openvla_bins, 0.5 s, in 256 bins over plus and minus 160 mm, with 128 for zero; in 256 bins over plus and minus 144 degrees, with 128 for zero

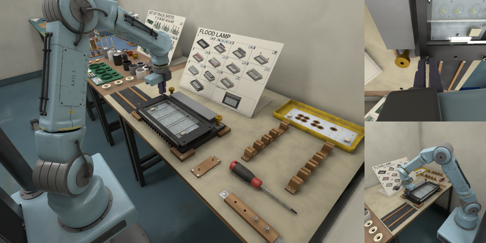R -84 -137 875, 3 80 60, -64 48 -60, 8. Base. Camera 499, -3 -79 -61

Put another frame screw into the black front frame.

128 132 131 128 128 128 0 128 128 128
